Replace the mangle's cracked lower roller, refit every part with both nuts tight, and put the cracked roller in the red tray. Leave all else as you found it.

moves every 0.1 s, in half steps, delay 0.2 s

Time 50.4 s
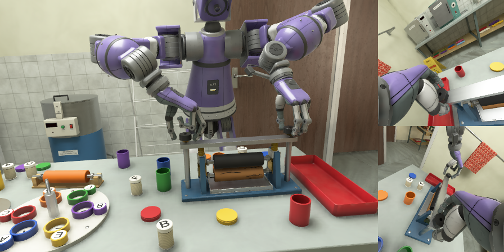C516 R493552410498600500600502493044t515517624i524576625m506576625r490540565e426490468 L566552415500600500464500593044t515483625i523424625m506424625r490460566e619472475

R501500502499568498500 L504502498500566500500
R501500502500566500500e496484506 L501500497503564501500
R501500502502562499500e496510502 L501500497501562502500
R499500498499562498500 L501500497498562501500
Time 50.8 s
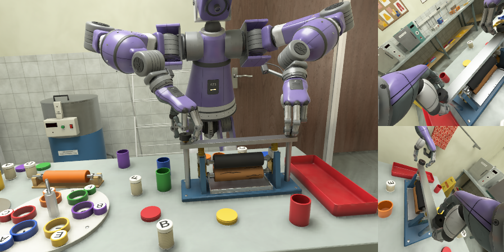C516 R493552410499600500576501435044t515517624i524576625m506576625r490541566e422480472 L567552415500600501528499596044t515483625i523424625m506424625r490460566e628475482

R499500498499564498500 L502500499500562500500e510532502
R501500497500566500500 L500500500500564500500e513566501
R501500497500570500500e527510476 L500502500500570500500e507582495
R502498499498576501500 L502500499500576500500e491576484
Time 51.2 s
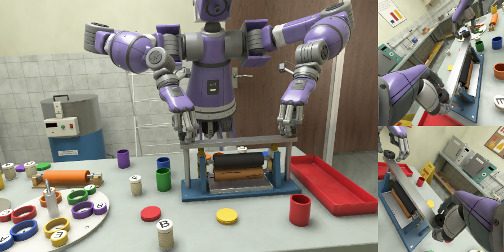C516 R493552410500600501544500410044t515517624i524576625m506576625r490541566e422482472 L567552415500600501563500578044t515483625i523424625m506424625r490460566e630477483

R500502500500588500500 L501502502500588500500
R500500500500600500500e572502450 L500500500500602500500
R500500500501604502500 L497500499500606500500
R500500500501606502500e586510452 L497500499500608500500
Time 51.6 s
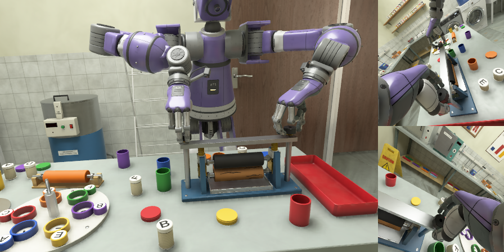C516 R493552410501600500483500401044t515517624i524576625m506576625r490541566e430484465 L567552415500600501596499527044t515483625i523424625m506424625r490460566e628493480

R502500499502608499500 L497500499500608500500
R501502502502606499500e584504468 L500500500499606498500e392490440
R501502502503606501500e589476475 L500498500498606496500
R500500500501606502500e590464481 L499496498498608496500
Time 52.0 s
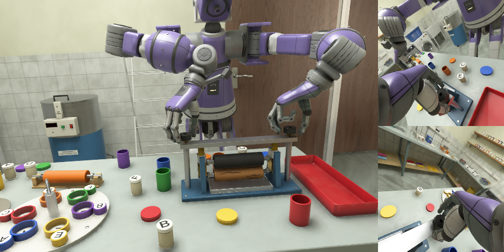C516 R493552410501600499419500442044t515517624i524576625m506576625r490541566e447486456 L567552415499600501587501451044t515483625i523424625m506424625r490460566e611497467

R500500500501608502500e581474487 L499502498498608496500
R500498500500602500500e568488491 L501498497498602496500
R502498499500584500500 L502498499498588496500e452482490
R502496499500562500500 L501496497498564496500
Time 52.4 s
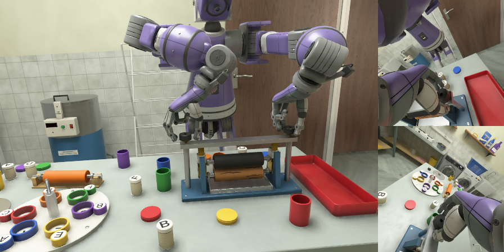C516 R493552410500600500401500516044t515517624i524576625m506576625r490541566e465481452 L566552415499600500529501404044t515483625i523424625m506424625r490460566e589495458

R501502502500532500500 L502500499498534496500
hold
hold
hold
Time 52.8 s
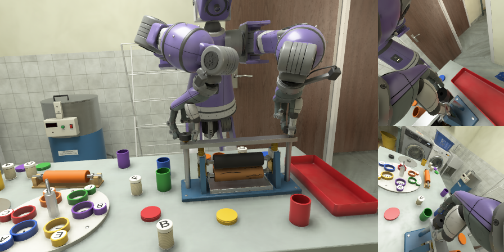C516 R493552410500600500420500559044t515517624i524576625m506576625r490541566e471483451 L566552415500600500481500402044t515483625i523424625m506424625r490460566e583493457

Rt500503500i500498500m500497500 Lt500497500i500503500m500503500
Rt500509500i500492500m500491500 L501498497t500491500i500508500m500508500
R500500500500498500500t500512500i500489500m500488500 L501498497500498500500t500488500i500512500m500512500
Rt500502500i500498501m500499500 Lt500498500i500501500m500501500
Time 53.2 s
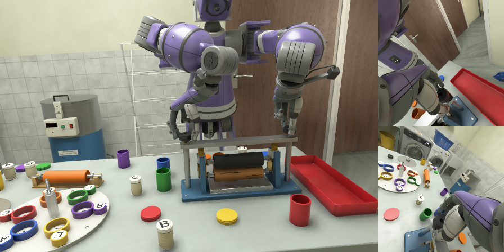C516 R493552410500600500420500559041t515519624i524575625m506575625r490541566e471483451 L567552415500600500480500402041t515481625i523425625m506425625r490460566e583492457

R500500500502498499500t500505499i499499500m500498499r500500499 L500500500500498500500t501493498i500503499m500503499r500500499
R500500500502494499500t501512497i499497499m500496498r500500497 L500500500498494501500t502486496i499505498m500505498r500500497
R500500500500476500500t501518495i499492498m500491497 L500500500500476500500t502481495i499509498m500508497
R500500500500456500500r500500497e487474505 L501500502500454500500t502483495r500500497
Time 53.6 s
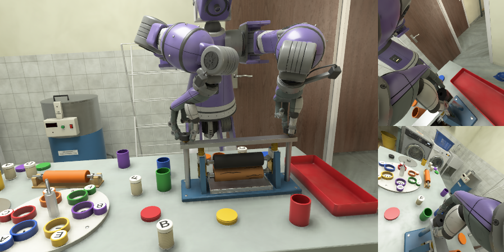C516 R493552410500600500419500558029t515525624i523569626m506568625r490541566e471483451 L567552415500600500482500402028t515474624i523431625m506432625r490460565e582492457

R498500501500432500500t501518495i499492498m500491497r500500497 L501500502500426500500t502483495i499509498m500508497r500500497e533502506
R498500501500410500500 L501500502500404500500
R498500501500400500500r500500497 L500500500500396500500m499507498r500500497
R498500501500398500500t500518495 L500500500500392500500r500499497e606498535
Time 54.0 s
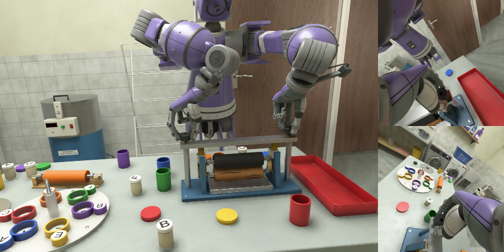C516 R493552410500600500403500522025t516527624i523567625m506567625r490541562e469479451 L567552414501600500523499403025t514473624i523433625m507433624r490460561e586493457

R498498501500398500500r500501497e438462522 L500500500498390501500
R497498499499398498500 L500500500499390503500
R497500499499398498500 L498500501499392503500r500499498
R497500499500400500500r500501498e412506533 L498500501499392503500e594482567
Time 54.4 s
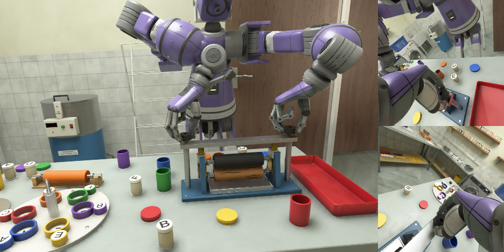C516 R493552410500600501409500458025t516526624i523567625m506567625r490541559e458471455 L567552414502600500579498439025t514473624i524433625m506433624r490459558e606493464

R499500498500400500500 L498500501498394501500
R499500498499402498500e407528542 L498500501500394500500t503482495r500499499
R497498499499416498500 L497500499499410503500e534452540
R497498499499428498500 L497500499499424503500
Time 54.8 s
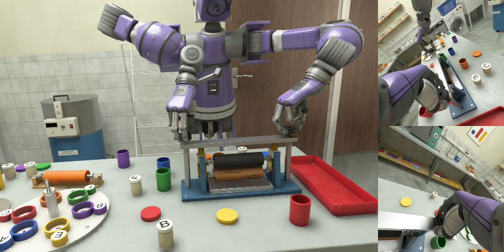C516 R493552411499600501471501404025t516527624i523567625m506567625r490542556e441471461 L567552415502600500597498523025t514473624i524433625m506434624r490458556e625489477

R498500496499436498500e452518531 L497500499501432502500
R498500496499442498500 L498500501501436502500e495458504
R498500496500442500500 L497500499500438500500e499486503
R499500498500442500500e484502513 L497500499500440500500e505516502
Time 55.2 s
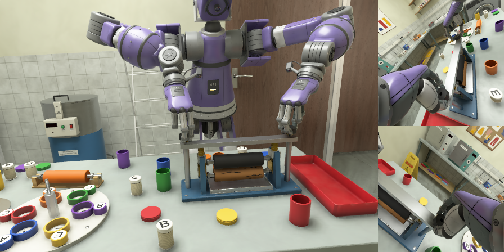C516 R493552411500600500523500403025t516527624i523567625m506567625r490542556e428475469 L567552415500600501570499571025t514473624i523433625m506434625r490457556e630479483

R499500498500442500500 L497500499500438500500e506536498
R499500498500442500500 L498500496499436498500
R498500496500440500500e492528501 L498498496499434498500
R498500496500438500500 L498498496499432498500
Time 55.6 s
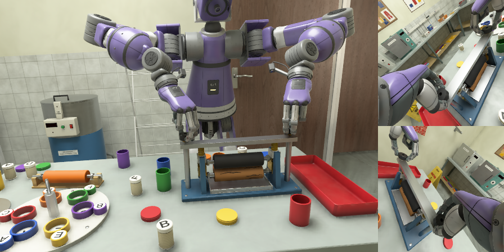C516 R493552411499600500561501421025t516527624i523567625m506567625r490542556e424476472 L567552415499600501533499595025t513473624i523433625m505433625r490457556e631480484

R498498496500430500500 L498500496500428500500
R501498497501424497500 L498500496500420500500
R501500497501418497500 L498498496499412498500
R501500497500406500500 L498500496501400497500e428504444
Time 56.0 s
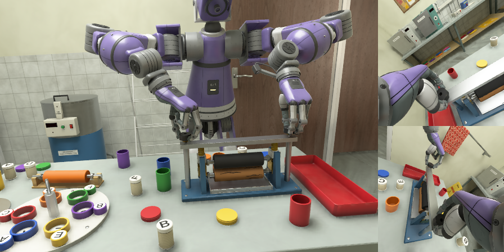C516 R493552411499600500591501458025t517527624i523567625m506567625r490542556e423483472 L567552415498600501483499599025t514473624i523433625m505434625r490457556e626482479

R501500497500400500500t498517495r500501500 L498500496501394497500e417496444
R501500497500396500500 L500500496501392497500
R502500499501396502500 L500500496501392497500e421514458
R502500499501396502500 L499500498502390499500e416502462
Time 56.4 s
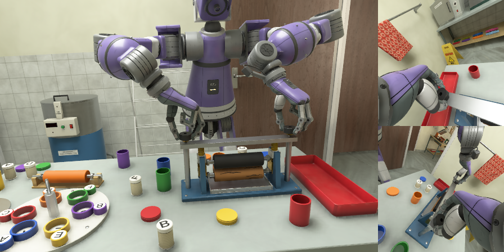C516 R493552410500600499599500515025t516527624i523567625m506567625r490543556e431491464 L567552415498600500428499570025t513473624i523433625m505434625r490457556e613483468

R502500499501404502500 L499500498502398499500e418478470
R503500501501426502500 L499500498501420497500e438480483
R503500501501448502500 L499498498501446497500e459492489
R503500501502474504500 L500500500502472499500
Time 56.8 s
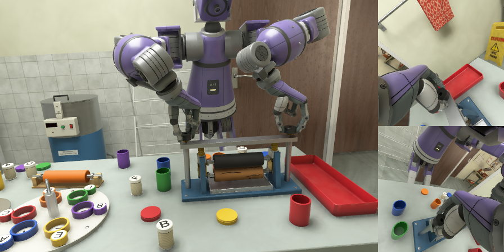C516 R493552410501600499558500582025t515527624i524567625m507568625r490543556e451494454 L567552415499600499400499493025t514473624i523433625m505434624r490457556e597482461

R503500501502492504500
hold
hold
R503498501 L501498497
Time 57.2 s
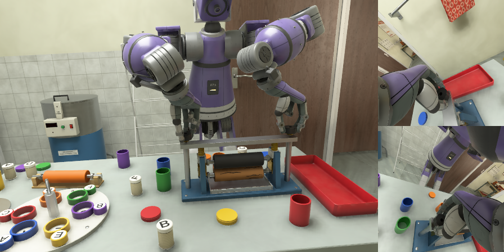C516 R493552410501600499543500590025t515527624i524567625m507568625r490543556e459494452 L567552415500600499403499475025t514473624i523433625m505434624r490457556e591481459

R502496499 L501496497
R502494499 L502494499
R503494501 L502494499
hold
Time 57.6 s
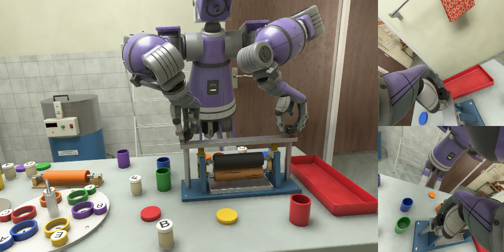C516 R493551410500600500543500590025t515527624i523567625m507568625r490543556e459494452 L567551415500600500403500475025t514473624i523433625m505434624r490457556e591481459

hold
hold
R500488500 L500488500e496484502
R501476502t501517495m499490496 L500476500e497476503
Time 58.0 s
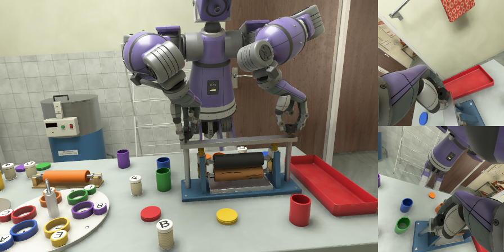C516 R493551410500600500543500590025t515527624i523567625m507568625r490543556e459493452 L567551415500600500403500475025t515473624i523433625m505434624r490457556e591481459

R501470513500502500500 L502476506e502474506
R498476525500506500500 L506488515500502500500e512478508
R496496541500516500500 L513498525e522480510
R498516555500526500500 L517506534500504500500
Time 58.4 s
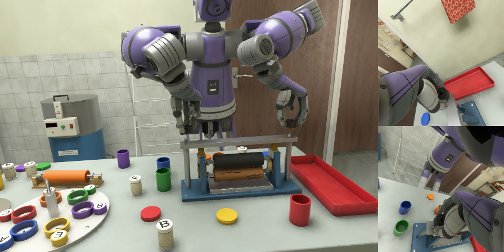C516 R493546412500600500544500590025t514527624i523567625m506568625r490543556e457491453 L567547415500600500403500476025t515473624i524432625m505434624r490457556e591477460

R498526557502534499500 L520516542500508500500
R498528551501538497500e426506536 L525526548500512500500
R499530544501538497500e437504536 L526532552502516499500
R499530539502538499500 L527534554502518499500
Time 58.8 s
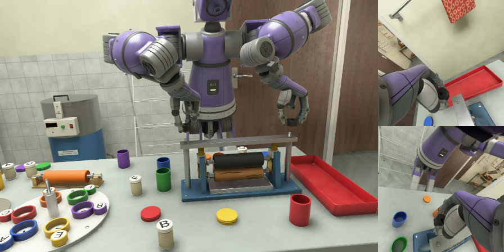C516 R493549423500600499561501579025t514527624i523567625m506568625r490543556e441491458 L571549423500600499402499480025t515473624i524432625m505434624r490457556e597474462

R500528535500540500500 L525536553500522500500
R499528533500540500500 L526538552500524500500
R498526531500540500500 L526536550501524502500e544522521
R498528531502538499500 L523538549503524501500e541524519
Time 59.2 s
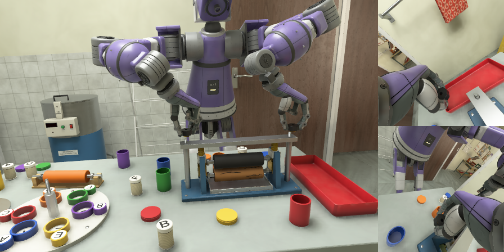C516 R493555431500600499581501558025t514527624i523567625m506568625r490543556e429493466 L576557434500600499400500495025t515473624i524432625m505434624r490457556e607475466

R499528529501538497500 L521538545502524499500e531518517
R499528529499538498500t503517495 L523540544500524500500e532522519
R498526527500538500500 L521542545500524500500t501483495i498510497m501506498e537532521
R498530531500538500500 L523548549500524500500e544550527
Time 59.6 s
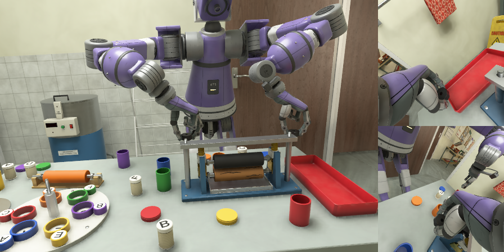C516 R493561437500600500595500533025t514527624i523567625m506567625r490543556e420494474 L582565445500600500401500513025t515473624i524432625m505434624r490457556e615479470

R499528529500538500500 L523546544500522500500e545560533
R499532529500540500500 L523550544500518500500e542566538
R499534529500538500500 L518552538500514500500e535566537
R498538531500538500500 L517554534500510500500e528562536
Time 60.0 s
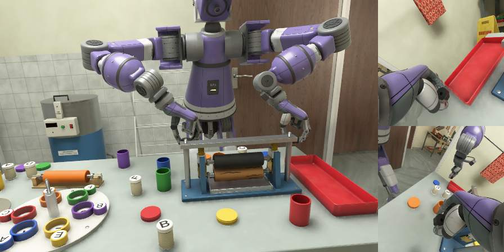C516 R492568444499600500600501505025t516527624i523567625m506567625r490543556e414495481 L586575454499600500404499530025t515473624i523432625m506434625r490457556e624489476

R499546533500538500500 L512546523500506500500e515546524
R500552535500538500500t500517495 L507538512e506534515
R500562535500530500500 L502532506500502500500e502530510
R498562527499522498500 L501524502e501524506
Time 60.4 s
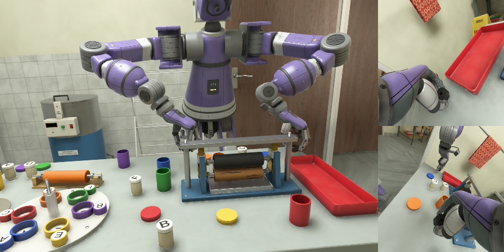C516 R492577450499600500597501476025t516527624i523567625m506567625r490543556e411496486 L590585461499600500407499536025t515473624i523432625m506434625r490457556e630501483

R500552515 L500518500
R500538504500504500500 L500514500
R500526500 L500510500498500501500
R500518500 L500508500
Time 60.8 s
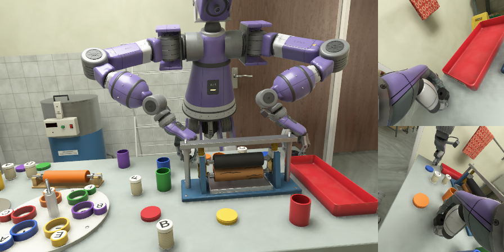C516 R492588455500600500593500464025t515527624i523567625m506567625r490543556e410503488 L590590461499600500407499537025t515473624i523432625m506434625r490457556e630507484

hold
hold
hold
Rt500509498i500497499m500495498 Lt500491498i500505499m500503499
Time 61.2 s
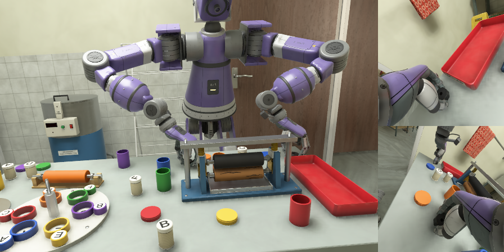C516 R492592455500600500593500463025t515527624i523567625m506567625r490543556e411505487 L590591461499600500407499536025t515473624i523432625m506434625r490457556e630507484

Rt500501500i500499500m500499500 Lt500499500i500501500m500501500
Rt500499500i500501500m500501500 Lt500501500i500499500m500499500
Rt500499500i500502500m500502500 Lt500501500i499498500m500498500
Rt500498500i500502500m500502500 Lt500502500i499498500m500497500
Rt500498500i500503500m500503500 Lt500502500i500497500m500497500
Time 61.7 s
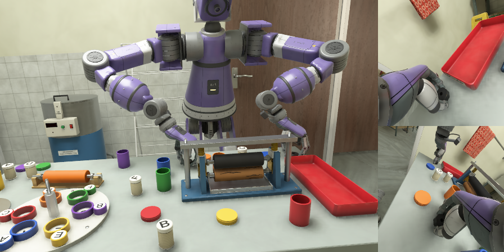C516 R492591455500600500593500463027t515525624i524568625m506568625r490543556e411505487 L590591461499600500407499537027t515475624i523431625m506433625r490457556e630507484

Rt500491500i500508500m500508500r500498504 Lt500508500i500492500m500492500r500501504
Rt500492500i500507500m500507500r500499505 Li501493500r500502506
Rr500499505 Li501496500r500502508
Rr500499505
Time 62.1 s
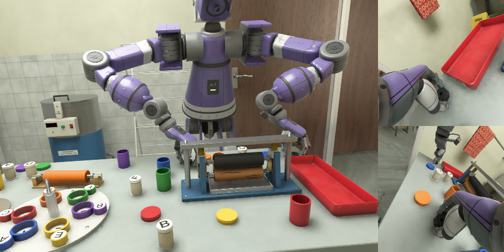C516 R492592455500600500593500463035t515522624i524572625m506573625r490543557e411505487 L590591461499600500407499537035t515478624i523427625m506428625r490457556e630507484

Ri500501500r500499504 Lr500501504
Rm501500500r500499504
hold
hold
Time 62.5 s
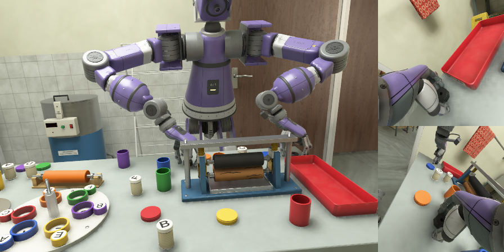C516 R492592455500600500593500463046t515516624i524577625m506577625r490541564e411505487 L590591461499600500407499536045t515483624i524423625m506423625r490460565e630507484

hold
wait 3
R500488500 L500488500
R500468500 L500468500
R500444496500504500500 L498444496500504500500
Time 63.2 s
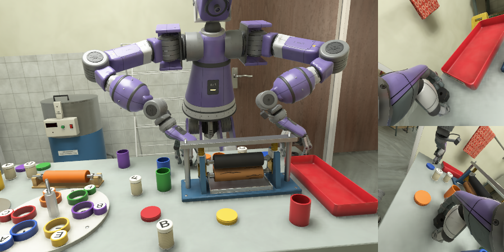C516 R492592455500600500593500463046t515516624i524577625m507577625r490541566e411505487 L590591461499600500407499536045t515483624i524423625m506423625r490460565e630507484

R500420489500512500500 L495420489500510500500e513454505
R500412480500522500500 L491412478500520500500
R499420472500530500500 L485416470500530500500
R499436468500534500500e498478501 L482432464501534497500
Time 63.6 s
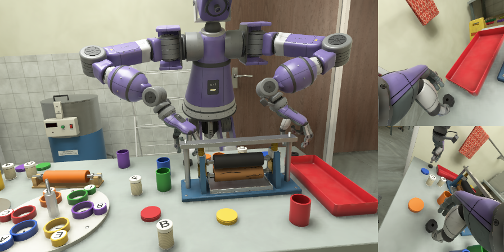C516 R492578454500600500591500458046t515516624i524577625m507577625r490541566e408500490 L589578459499600499409499541045t515483624i524423625m506423625r490460566e632502486

R501448467500536500500e503480492 L482444462501536497500
R502454464500536500500e506490489 L481452460500536500500
R502458464500536500500 L481458460500536500500
R501462462500536500500 L481464460500536500500
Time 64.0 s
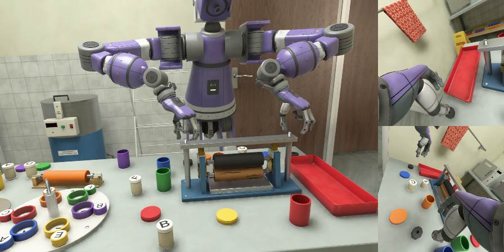C516 R492565447500600500577500436046t515516624i524577625m507577625r490541566e407495491 L585564452500600500422500563045t515483624i524423625m506423625r490460566e634492486

R501464461500536500500 L479466461500536500500e505474507
R501468461500536500500 L480468458500536500500e505474507
R502470460500536500500 L479470457498538501500e503478507
R502472458500536500500 L479474455499538503500e500482504
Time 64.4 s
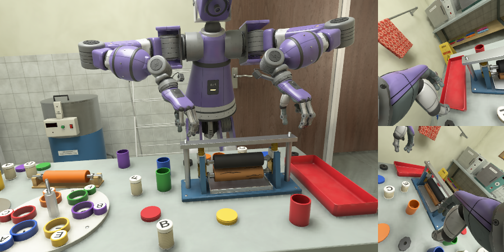C516 R492556439500600500558500418046t515516624i524577625m507577625r490541566e409494488 L581556443500600500442500581045t515483624i524423625m506423625r490460566e635487488

R501472452500536500500 L478474453500536500500
R501476447500536500500 L474476450500536500500
R502474443498536501500 L471476443500536500500
R502482438499534503500 L469482437500534500500
